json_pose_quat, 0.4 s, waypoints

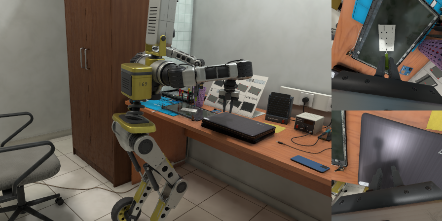R 459 -143 856, 4 4 -100, 62 -79 0, 26. L 450 161 883, 0 3 -100, 86 51 1, 10. Base. Camera -671 -1324 1320, 49 82 -29, 86 -50 4
{"right": {"position": [0.459, -0.143, 0.856], "rotation": [0.011, -0.945, -0.326, -0.026], "gripper": 0.026}, "left": {"position": [0.450, 0.161, 0.883], "rotation": [0.007, -0.496, -0.868, -0.010], "gripper": 0.010}, "base": [0.000, 0.000, 0.000]}

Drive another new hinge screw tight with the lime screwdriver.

{"left": {"position": [0.450, 0.161, 0.890], "rotation": [0.008, -0.496, -0.868, -0.010], "gripper": 0.000}}
